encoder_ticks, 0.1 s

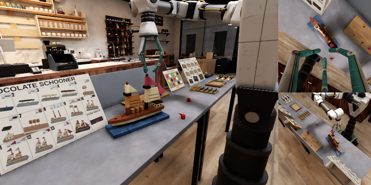R joints 106 24 -94 105 -77 89 -16, 410 24 290, 0 0 -100, 11 -99 0, 34, tips 0 -23 199, 20 12 200, -20 12 200. Torso joints 384. Base. Camera -13 535 386, 66 -69 -30, -73 -68 -3
3255,2321,978,3240,1177,3058,1863,34,0,-23,199,20,12,200,-20,12,200,384,0,0,2048

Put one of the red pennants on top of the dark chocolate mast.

3225,2418,976,3364,1145,3055,1720,34,0,-23,199,20,12,200,-20,12,200,384,0,0,2048
